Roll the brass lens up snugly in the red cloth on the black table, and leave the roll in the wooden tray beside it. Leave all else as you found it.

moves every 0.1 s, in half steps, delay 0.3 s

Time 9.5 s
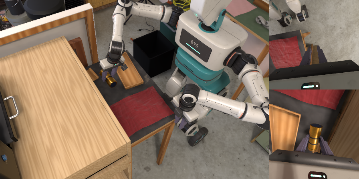C552 R464746454476597508419485444048e486672523 L555740377500600500549500413026e627679355

R583500438504506493500e524500423
R584500437502506492500e528502424
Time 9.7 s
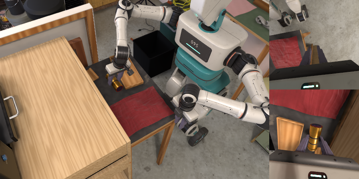C552 R476746445479597511417488445048e489671510 L555740377500600500549500413026e627679355

R585500438501504494500
R583498438503504495500
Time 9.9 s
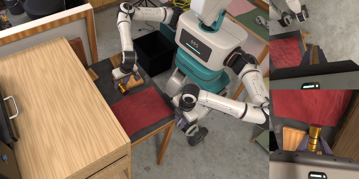C552 R483746440481597513416490446048e490671506 L555740377500600500549500413026e627679355

R574500445504504493500
R564508453504504493500
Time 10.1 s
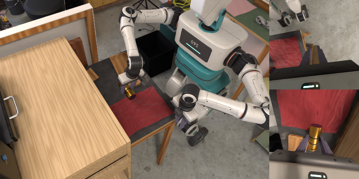C552 R495746431485598515415494448048e495671493 L555740377500600500549500413026e627679355

R549528462
R536544473
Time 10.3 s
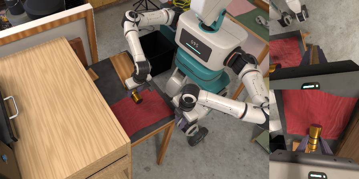C552 R504746425487598517414497450048e500673485 L555740377500600500549500413026e627679355

R518546485
R506538494
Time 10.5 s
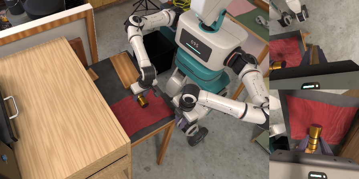C552 R511748420490598519413500451048e503675479 L555740377500600500549500413026e627679355

R500528500
R500520500
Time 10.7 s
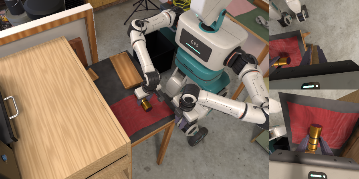C552 R514753417489598519413500451048e505678477 L555740377500600500549500413026e627679355

R502510501
R500502500
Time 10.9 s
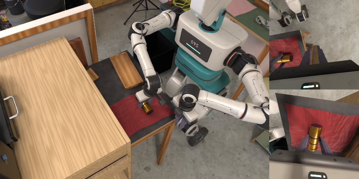C552 R514758417489598518413500451048e504680477 L555740377500600500549500413026e627679355

hold
hold
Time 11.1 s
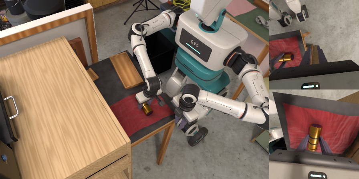C552 R514759417489598518413500451048e504680477 L555740377500600500549500413026e627679355

R500498500
hold
hold
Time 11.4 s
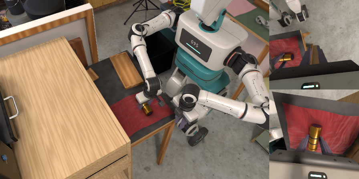C552 R514759417489598518413500451048e504680477 L555740377500600500549500413026e627679355

hold
R500500500500500500520
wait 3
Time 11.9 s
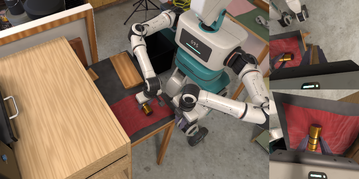C552 R514759417489598518413500451048e504680477 L555740377500600500549500413026e627679355

hold
R500484500
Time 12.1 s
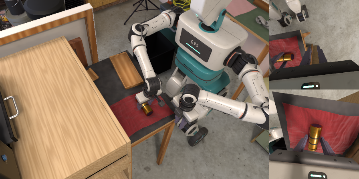C552 R514759417489598518413500451067e504680477 L555740377500600500549500413026e627679355

R502464501
R502448508500496500500
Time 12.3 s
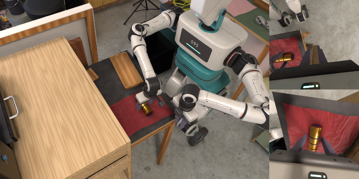C552 R514759417489598518413500451068e504680477 L555740377500600500549500413026e627679355

R502442515500492500493
R504460524499474497500
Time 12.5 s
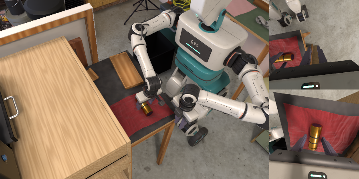C552 R514757417489598518413500451068e504680477 L555740377500600500549500413026e627679355

R507486528500452496486
R507500535500440496500
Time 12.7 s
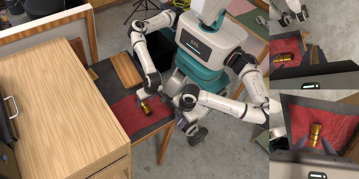C552 R514749419489598518414500448068e504675479 L555740377500600500549500413026e627679355

R510502541499438497480
R510502544499440497500
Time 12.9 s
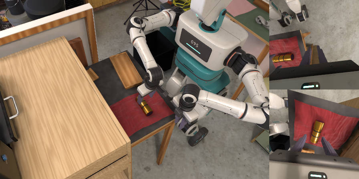C552 R515747421488598516421500438068e502673481 L555740377500600500549500413026e627679355

R510502544500440496493 L499500502
R510502544500440496500 L495504516
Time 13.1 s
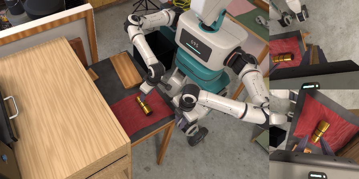C552 R516747426485598512443501418048e498673488 L555740377500600500549500413026e627679355

R512504542500438496494 L490510536498500503500
R512504542500438496500 L479516560496500507500
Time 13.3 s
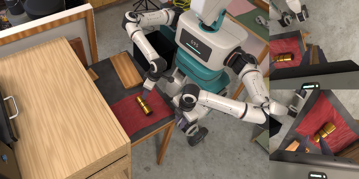C552 R517747430484598508459501409041e496672490 L555740377500600500549500413026e627679355

R512502545500440496494 L472522579495500509500
R510502544500440496500e483502551 L470524587495500509500
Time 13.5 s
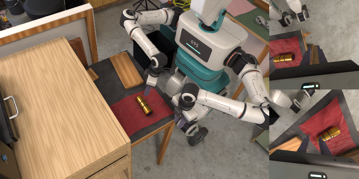C552 R519748436484599503488501401035e492673499 L554741381499600499549500413026e625679355

R512502542500442496497e487502548 L470524587496500510500
R512502533502452497500e488502542 L476520572498500508500
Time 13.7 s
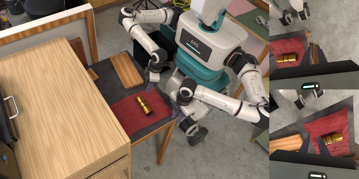C552 R520748441485599499511501401029e490674505 L551744390496600497549499413026e620679356

R509502524501466498500 L485516552499500506500
R504500512501482498500 L490508527
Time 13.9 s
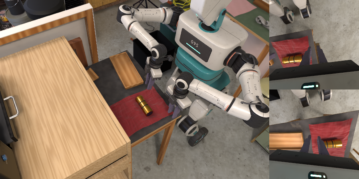C552 R521748446487599496534500406026e488674510 L547746399492600495549499413026e613679357

L496502510
hold
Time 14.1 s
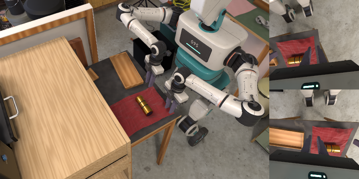C552 R522749449488599494547500412026e487674514 L546748405490599494549499413026e608679359

hold
R511518505503500495500 L513518506503500495500
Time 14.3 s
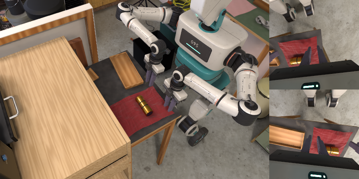C552 R522748449489599494549500413026e487674514 L545748407489599494549500413026e607679359

R523538509506500490500 L526536511506500490500
R529546511507500488500 L531544514507500488500e502516497
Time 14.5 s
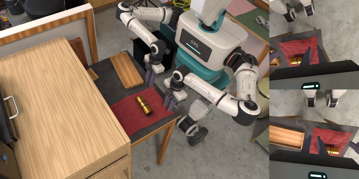C552 R522748449489599494549500413026e487674514 L545748407489599494549500413026e607679359

R529544511507500488500 L531544514507500488500
R521536508504500490500 L523536512504500490500
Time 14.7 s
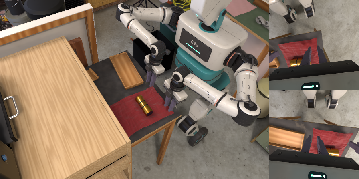C552 R525753450493600497549500413026e487677513 L548752408493600496549500413026e607681359

R511526505 L513528506
R505522503501500498500 L505522503501500498500
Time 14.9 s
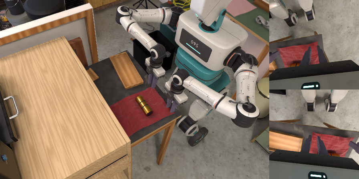C552 R528758451497600500549501413026e486680512 L551757410498600499549500413026e607683359

R503522499 L502520501
R501514498 L500514500
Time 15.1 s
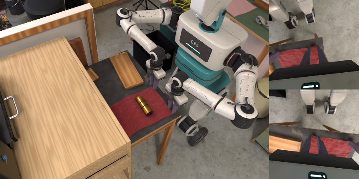C552 R529761452499600500549500413026e486682512 L553760410500600499549500413026e607685359

hold
hold
